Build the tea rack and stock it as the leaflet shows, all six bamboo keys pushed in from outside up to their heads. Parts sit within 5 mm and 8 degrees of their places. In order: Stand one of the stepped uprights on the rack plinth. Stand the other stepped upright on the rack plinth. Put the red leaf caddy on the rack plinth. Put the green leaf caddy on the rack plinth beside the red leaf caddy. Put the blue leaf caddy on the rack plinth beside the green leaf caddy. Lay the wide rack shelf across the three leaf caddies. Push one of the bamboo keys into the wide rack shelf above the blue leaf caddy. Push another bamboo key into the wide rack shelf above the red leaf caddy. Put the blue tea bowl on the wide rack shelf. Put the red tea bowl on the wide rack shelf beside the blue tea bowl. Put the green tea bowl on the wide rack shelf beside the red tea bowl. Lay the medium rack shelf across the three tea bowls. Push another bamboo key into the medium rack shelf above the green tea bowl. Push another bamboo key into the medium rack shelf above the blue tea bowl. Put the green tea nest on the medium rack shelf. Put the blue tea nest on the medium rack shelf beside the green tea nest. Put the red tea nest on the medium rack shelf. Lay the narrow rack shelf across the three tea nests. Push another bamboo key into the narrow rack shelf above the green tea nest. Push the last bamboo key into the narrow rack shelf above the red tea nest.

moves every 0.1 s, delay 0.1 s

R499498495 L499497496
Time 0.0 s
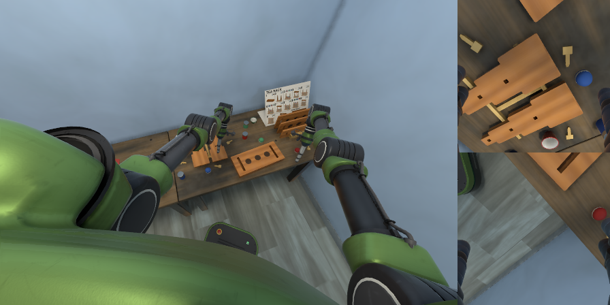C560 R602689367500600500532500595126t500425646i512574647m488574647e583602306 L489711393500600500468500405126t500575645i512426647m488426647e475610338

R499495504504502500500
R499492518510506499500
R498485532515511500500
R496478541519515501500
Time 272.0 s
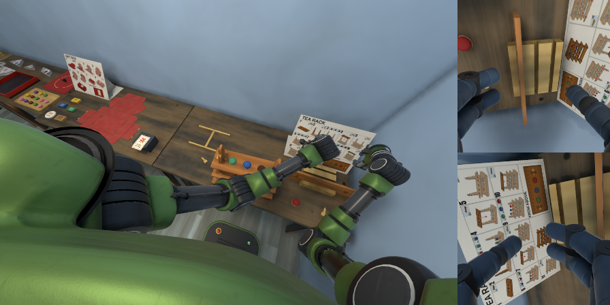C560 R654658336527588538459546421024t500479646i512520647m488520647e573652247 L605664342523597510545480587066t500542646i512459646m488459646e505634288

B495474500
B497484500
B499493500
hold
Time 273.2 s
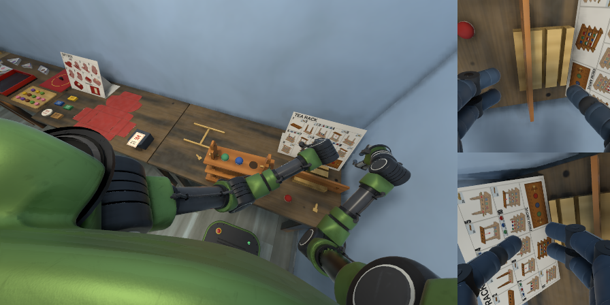C560 R655658336527588538459546421024t500479646i512520647m488520647e576652245 L604670339520598509547483587066t500542646i512459646m488459646e507634285

L488550472498506509500
L488551470498506508500
L487551470498507508500
L486551469498507507500
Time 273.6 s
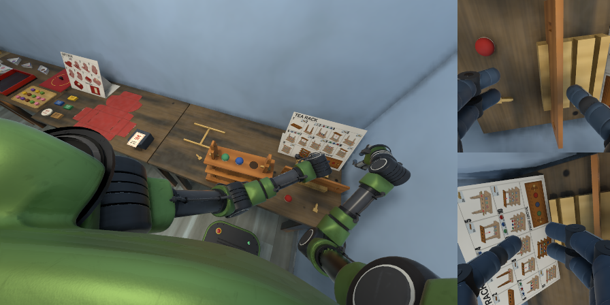C560 R655658336527588538459546421024t500479646i512520647m488520647e577652245 L601687330509599505555491583066t500542646i512459646m488459646e505637281

L485551469498507506500
L485550469497507505500
L485549469497507505500
L485547471497507504500
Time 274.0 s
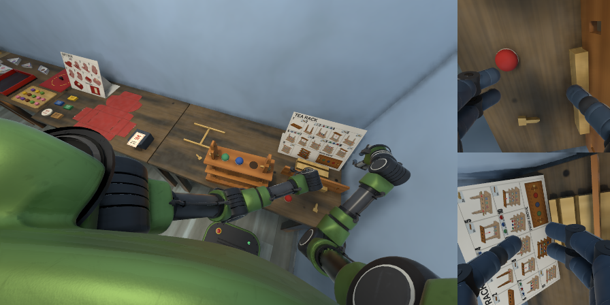C560 R655658336527588538459546421024t500479646i512520647m488520647e577652245 L596706319502600501562498578066t500542646i512459646m488459646e502640277

L486541474498506502500
L488533479498505501500
L492519487
hold
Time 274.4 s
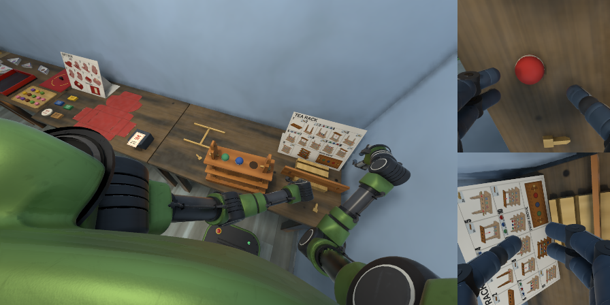C560 R655658336527588538459546421024t500479646i512520647m488520647e577652245 L591720310498600499568502574066t500542646i512459646m488459646e500642275

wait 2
L499499499
L499501499
L501509498
L503519497
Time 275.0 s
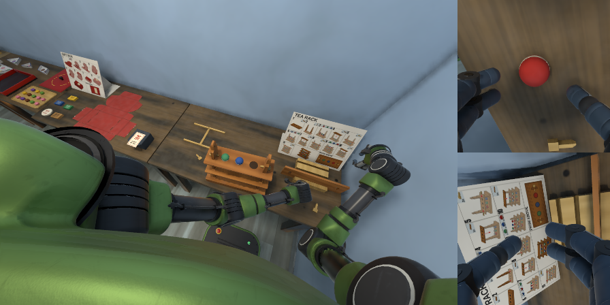C560 R655658336527588538459546421024t500479646i512520647m488520647e577652245 L591721309499600498568502573066t500542646i512459646m488459646e499642274

L502525498
L501525498
L499523499
L499520499
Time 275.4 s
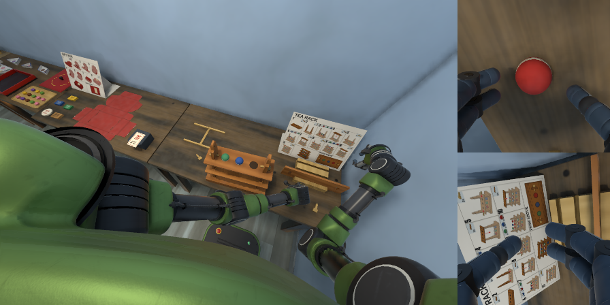C560 R655658336527588538459546421024t500479646i512520647m488520647e577652245 L592729309498600498568502573066t500542646i512459646m488459646e504639275

L499513500
L499506500
hold
hold
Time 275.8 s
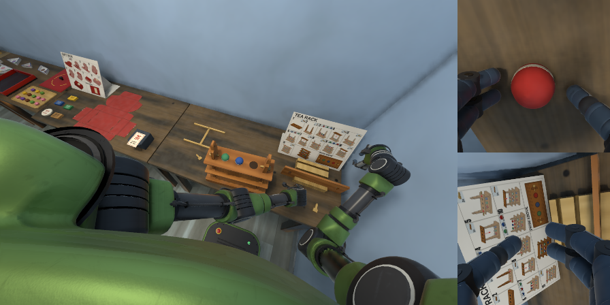C560 R655658336527588538459546421024t500479646i512520647m488520647e576652245 L592735309498600498568502573066t500542646i512459646m488459646e508636276

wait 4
L498498500
hold
hold
hold
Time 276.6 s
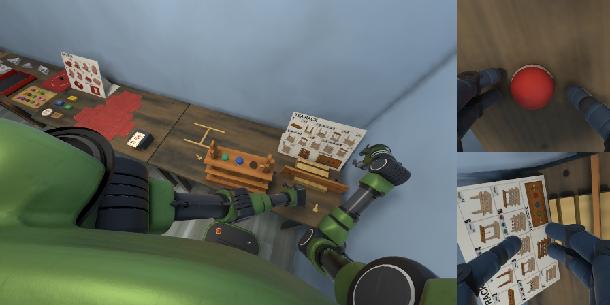C560 R655658336527588538459546421024t500479646i512520647m488520647e576652245 L592735309499600498568502573066t500542646i512459646m488459646e508636276

Lt500496500i500504500m500504500
L499499499t500495500i500505500m500505500
Li500505500m500505500
Lt500495500i500505500m500505500
Lt500495500i500505500m500505500
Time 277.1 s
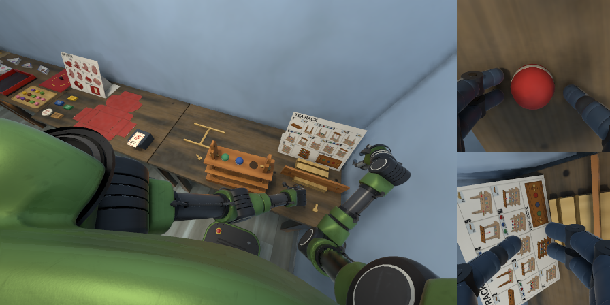C560 R655658336527588538459546421024t500479646i512520647m488520647e577652245 L592735309499600498568502573058t500538646i512463646m488463646e508636276

Lt500495500i500505500m500505500
Lt500495500i500505500m500505500
Lt500495500i500505500m500505500
Lt500494500i500505500m500505500
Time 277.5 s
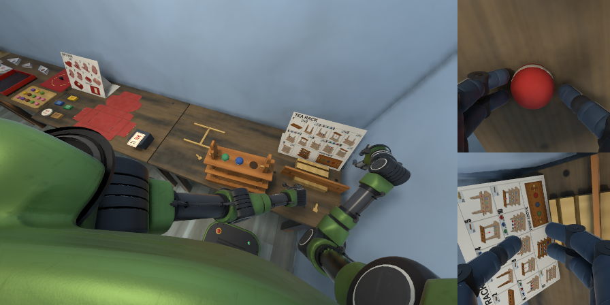C560 R655658336527588538459546421024t500479646i512520647m488520647e577652245 L592735309499600498568502573047t500533646i512468647m488469646e508636276

Lt500494500i500505500m500505500
Lt500494500i500505500m500505500
Lt500500499i500499500m500501500
Lt500496498i500503499m500502499
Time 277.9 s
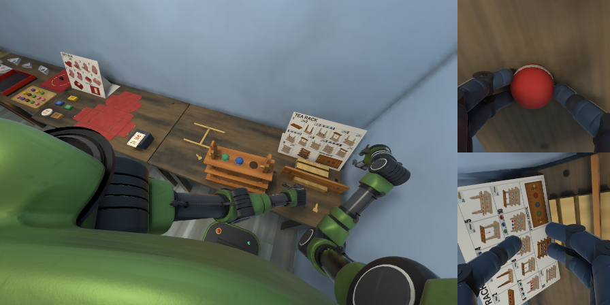C560 R655658336527588538459546421024t500479646i512520647m488520647e577652245 L592735309499600498568502573038t500528646i512472647m488473647e508636276

Lt500492498i500506499m500505499
L499498500t500489497i500508498m500507498
L499490500
L499482499t500491498
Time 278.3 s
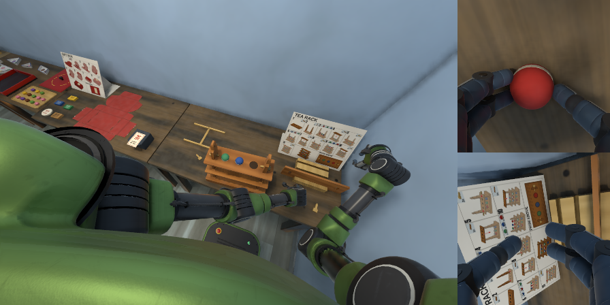C560 R655658336527588538459546421024t500479646i512520647m488520647e576652245 L592735309499600498568502573037t500527645i512472647m488473646e508636276

L498476499i500508498
L498477499
L498484499
L499492499
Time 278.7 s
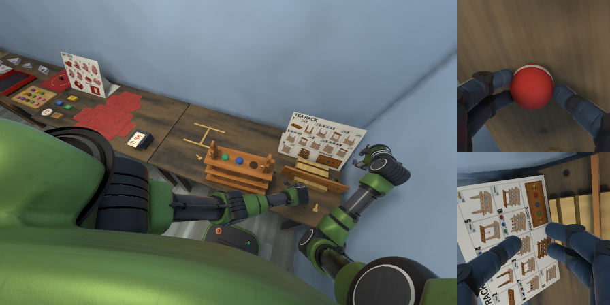C560 R655658336527588538459546421024t500479646i512520647m488520647e577652245 L592727309499600499568502573037t500527645i512472647m488473646e503640275

hold
hold
hold
L496487510500497502500
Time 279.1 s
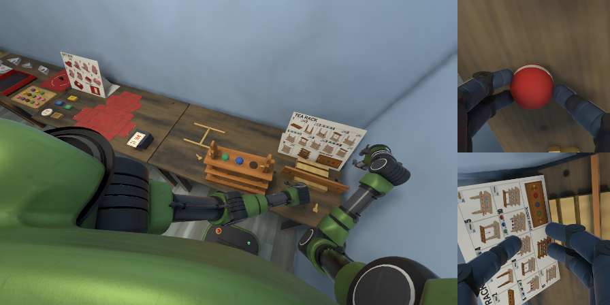C560 R655658336527588538459546421024t500479646i512520647m488520647e576652245 L592726309499600498568502573037t500527645i512472647m488473646e502641275

L494475521500493503500
L491462533499489504500
L489456538498487504500
L487452541498487503500
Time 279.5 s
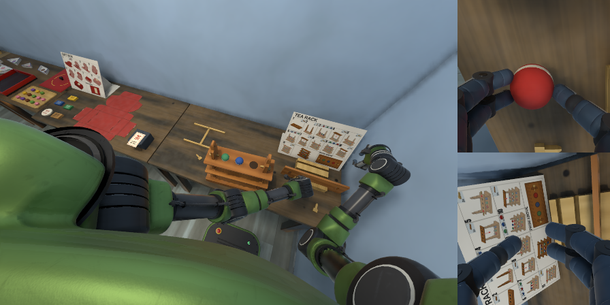C560 R655658336527588538459546421024t500479646i512520647m488520647e577652245 L590718316495600497561505579037t500527645i512472647m488473646e502640277

L486450541498487502500
L484450540498488501500
L483450540498488500500
L481450539499489499500
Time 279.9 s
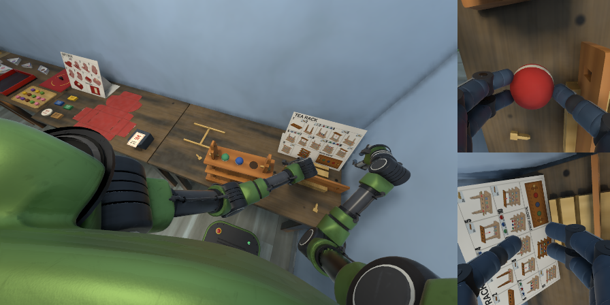C560 R655658336527588538459546421024t500479646i512520647m488520647e577652245 L585700331494600494548508587037t500527645i512472647m488473646e501640282

L479451539499490499500
L475452539499491498500
L472454538500491498500
L467457537501492497500
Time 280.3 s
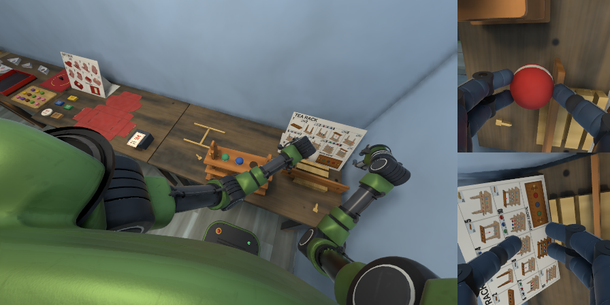C560 R655658336527588538459546421024t500479646i512520647m488520647e576652245 L578683345497600492537509592037t500527645i512472646m488473646e499639288

L462461536502493498500
L455468533502494499500
L448475529503495501500
L442482521503495502500
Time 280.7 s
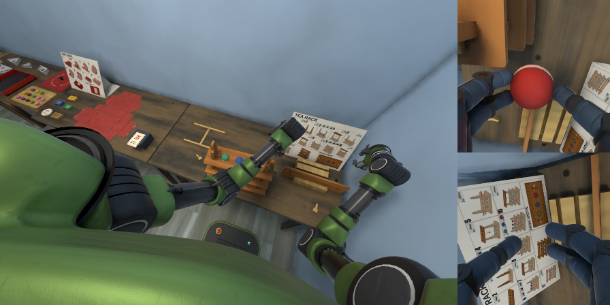C560 R655658336527588538459546421024t500479646i512520647m488520647e577652245 L564670357501600494529506595037t500527645i512472646m488473646e495640293

L439489512504495503500
L441498494503494504500
L446506476502492504500
L458513459501489502500
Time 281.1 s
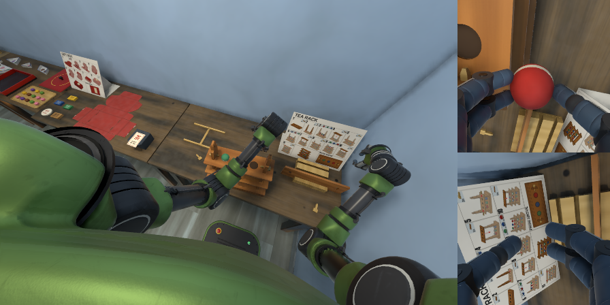C560 R655658336527588538459546421024t500479646i512520647m488520647e577652245 L544667360498600498523503597037t500527645i512472647m488473646e485645290

L471516450500486500500
L483516450500486499500
L492513458500487498500
L497508474500491498500
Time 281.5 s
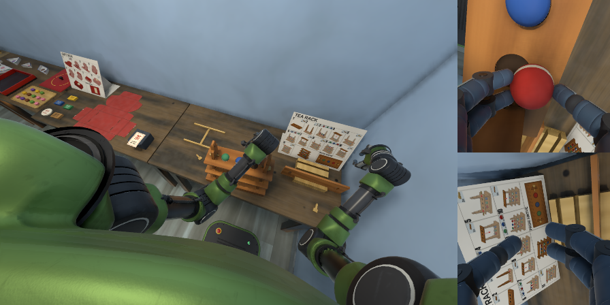C560 R655658336527588538459546421024t500479646i512520647m488520647e577652245 L535673344498600498507502600037t500527645i512472646m488473646e474652279

L499504488
hold
hold
L499499499
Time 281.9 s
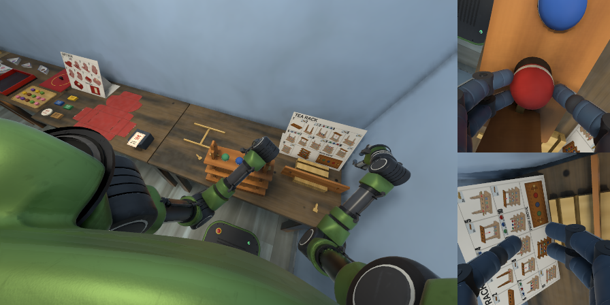C560 R655658336527588538459546421024t500479646i512520647m488520647e577652245 L534674339500600498501502600037t500527645i512472647m488473646e471653275

hold
hold
L499499499
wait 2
L499505499
L499510499
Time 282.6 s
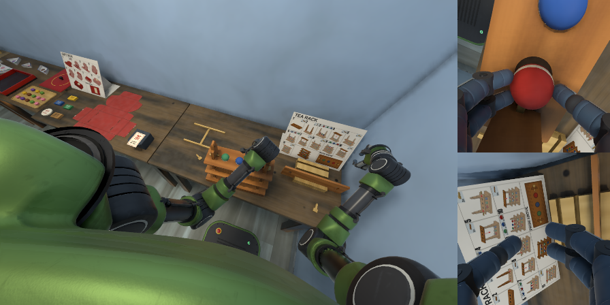C560 R655658336527588538459546421024t500479646i512520647m488520647e577652245 L534674339500600498501502600037t500527645i512472646m488473646e471653275

L498513499
L498511499
L498509499
L499507499
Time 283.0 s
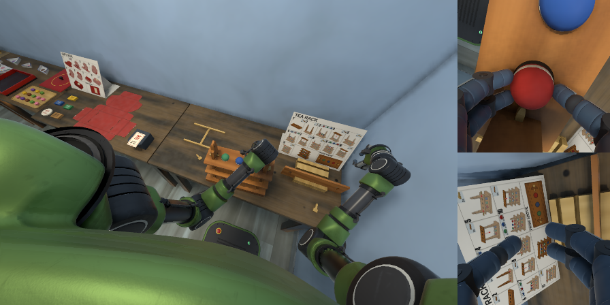C560 R655658336527588538459546421024t500479646i512520647m488520647e577652245 L534678339500600498501502600037t500527645i512472647m488473646e470653274

hold
L499502500
hold
hold
Lt500494499i500506499m500505499
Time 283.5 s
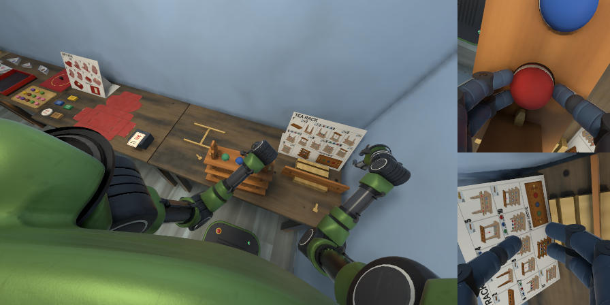C560 R655658336527588538459546421024t500479646i512520647m488520647e577652245 L534680339500600499501501600037t500526645i512472647m488473646e469654274

Lt500498500i500502500m500502500
Lt500501500i500499500m500499500
Lt500503500i500498500m500498500
Lt500504500i500497500m500497500
Lt500505500i500496500m500496500
Lt500511501i500492500m500493500
Lt500512501i500492500
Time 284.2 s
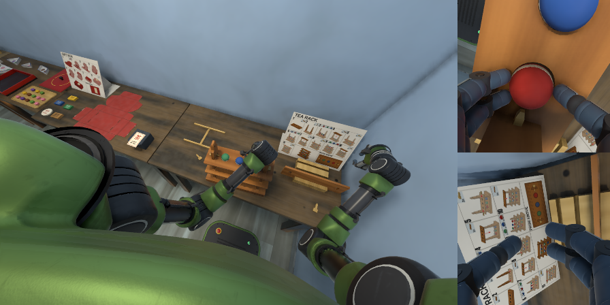C560 R655658336527588538459546421024t500479646i512520647m488520647e577652245 L534680339500600498501502600042t500529645i512469647m488470647e469654274

Lt500511501m500496500
Lt500509500i500500499
Li500502500
hold
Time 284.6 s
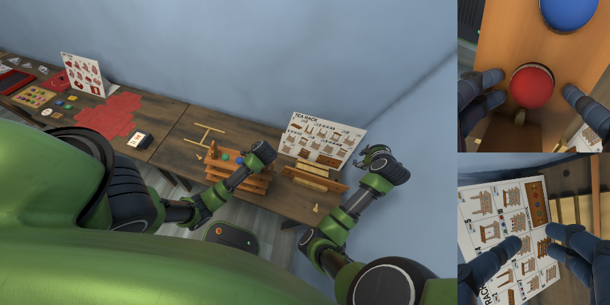C560 R655658336527588538459546421024t500479646i512520647m488520647e577652245 L535680339500600499501501600058t500539645i512462647m488464647e469654274

L498499499t500502500
L498490499t500501500
L498479499t500499500
L499472500t500496500
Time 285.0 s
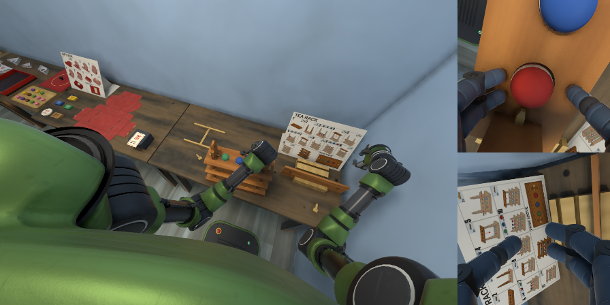C560 R655658336527588538459546421024t500479646i512520647m488520647e577652245 L534678339500600498501502600061t500542645i512464647m488464647e469654273

L499473499
L499482499t500496500
L499491499
hold
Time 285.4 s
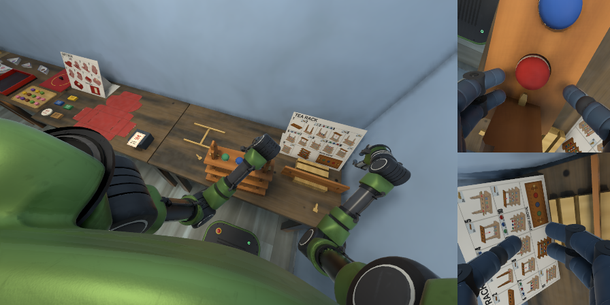C560 R655658336527588538459546421024t500479646i512520647m488520647e577652245 L534670339500600498501502600057t500538645i512464647m488464647e472653276

hold
hold
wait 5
R492514500496499503500 L493497510499491497500t500492500i500509500m500505500
R485530501492498506500 L487495521498481494500t500490500i500510500
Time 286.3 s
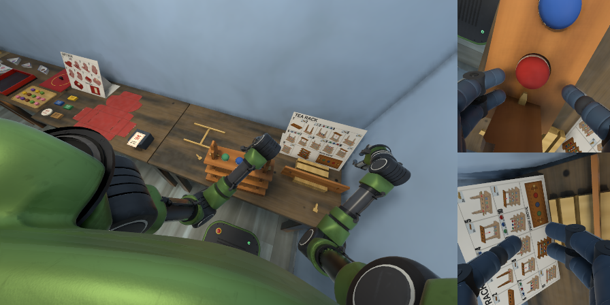C560 R655658336527588538459546421024t500479646i512520647m488520647e577652245 L534670339500600498501502600055t500537645i512464647m488464647e472653276

R477546501488496509500 L481493532497471491500t500495500i500505500m500505500
R472553501486496510500 L477493537497466489500t500496500i500504500m500505500
R469557500484495511500 L475495540497463488500m500505500
R468558499484495510500 L474497540498462488500m500501500
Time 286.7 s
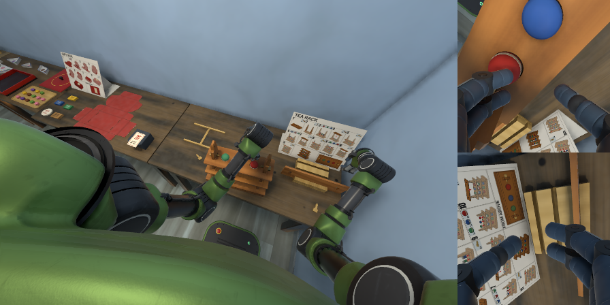C560 R647674336516595525459530414024t500479646i512520647m488520647e576652245 L528668350512599497467507594040t500529645i512472647m488470647e473652280

R468558497484495510500 L473498540498462488500t500495499i500505499m500503499
R468556497485495509500 L473500539499462488500t500499500i500502500m500501500
R471549496487496507500 L472501539499462488500i500500499m500502500
R476539497490497505500 L471503539500462487500i500499500
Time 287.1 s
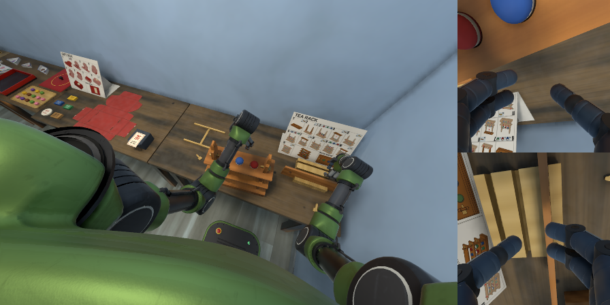C560 R636695335504600507462508408024t500479646i512520647m488520647e575652247 L520668365528596504430517569034t500526645i512475646m488473646e472650287

R485523497494498503500 L470504538500462487500i500499500
R492510499 L470505537501462487500t500501500
L469505535501462487500
L467507533501463486500
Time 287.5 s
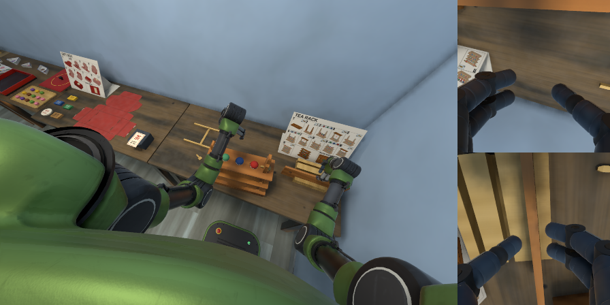C560 R631703334500600499464499407024t500479646i512520647m488520647e574652248 L510669378538591519410531531035t500527645i512474646m488474646e469649291

L465508530501463486500
L464509527500462486500
L463510523500462486500
L462512520500462486500
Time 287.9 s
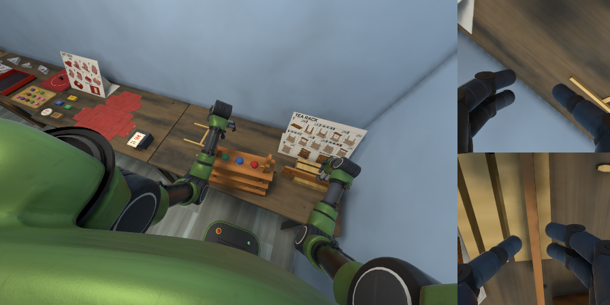C560 R631703334500600500464500407024t500479646i512520647m488520647e574652248 L498672390540584538412546490036t500527645i512474646m488474646e465649294

L461513516501463486500
L459514512500462487500
L458515507500462487500
L458516504499462488500
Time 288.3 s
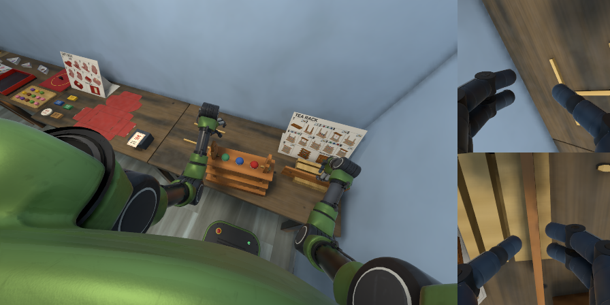C560 R631703334500600500464500407024t500479646i512520647m488520647e574652248 L484677396532577555435560454036t500527645i512474646m488474646e461650293

L458517500500462488500
L458517498500462488500
L458517495500461488500
L458517494500461489500
